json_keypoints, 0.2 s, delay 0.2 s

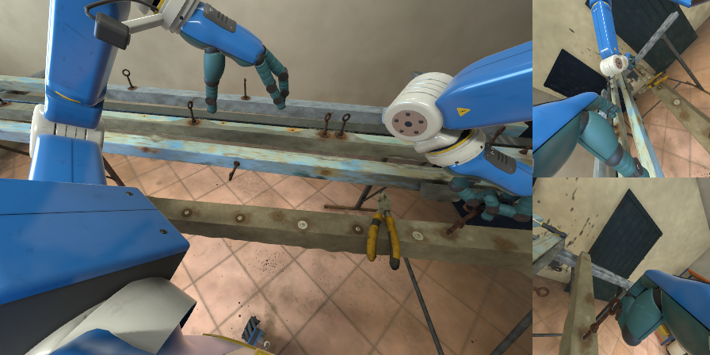R 465 -184 1221, 4 -34 -94, -17 -93 33, 0, tips 21 44 80, 17 51 125, 6 44 74. L 399 230 1341, 20 1 -98, -50 86 -9, 96, tips 15 13 123, 21 -106 124, 4 -107 125. Camera 123 43 1508, 61 33 -72, 48 -88 0
{"right": {"points": [460.3, -143.4, 1333.5, 466.6, -175.1, 1217.5, 463.3, -193.6, 1224.1], "thumb": [20.7, 44.3, 80.2], "index": [16.7, 50.9, 125.4], "middle": [6.3, 43.6, 74.3]}, "left": {"points": [375.4, 229.0, 1459.1, 370.0, 280.4, 1336.2, 427.5, 180.2, 1346.6], "thumb": [15.0, 12.6, 122.7], "index": [21.2, -105.6, 124.3], "middle": [4.0, -106.6, 125.0]}}

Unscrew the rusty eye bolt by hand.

{"right": {"points": [485.4, -134.7, 1333.0, 491.6, -165.8, 1216.8, 488.2, -184.7, 1223.5], "thumb": [20.6, 44.4, 80.3], "index": [15.4, 54.7, 125.9], "middle": [6.2, 43.4, 74.2]}, "left": {"points": [376.3, 226.2, 1459.3, 371.0, 277.8, 1336.5, 428.5, 177.6, 1346.7], "thumb": [15.1, 12.2, 122.4], "index": [21.3, -105.5, 123.6], "middle": [4.1, -106.7, 125.0]}}
